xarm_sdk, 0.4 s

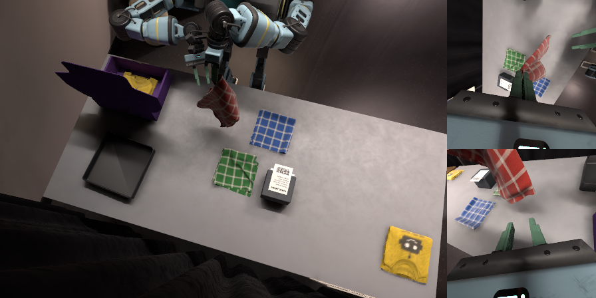R 478 -70 949, 77 39 -51, 45 -89 0, 32. L 581 29 1206, 40 -1 -92, -92 0 -40, 2. Base. Camera 1095 240 2142, -28 -12 -95, -27 96 -4
right.set_servo_cartesian([478.2, -70.1, 948.7, -179.6, -59.2, 26.2])
right.set_gripper_position(244)
left.set_servo_cartesian([580.6, 29.1, 1206.1, -156.5, -0.6, -90.1])
left.set_gripper_position(17)
base.move(0.0, 0.0, 0.0)

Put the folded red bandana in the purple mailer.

right.set_servo_cartesian([502.1, -97.8, 957.3, -179.2, -61.7, 39.9])
left.set_servo_cartesian([580.6, 29.1, 1206.3, -156.5, -0.5, -90.1])
left.set_gripper_position(14)
